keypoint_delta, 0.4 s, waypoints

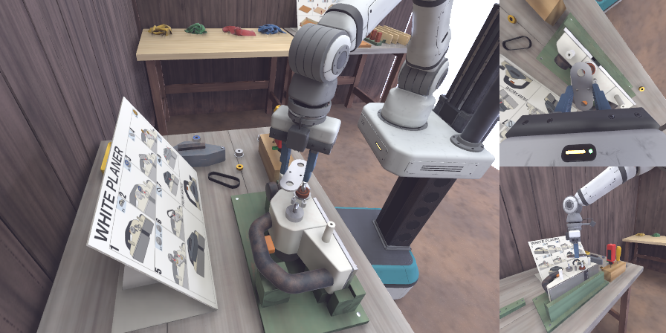R 107 338 408, 0 100 0, 89 0 -45, 37. Base. Camera 537, 3 63 78, 100 -4 0

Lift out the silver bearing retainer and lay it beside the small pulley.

R427507632536500487464501511 B500500500
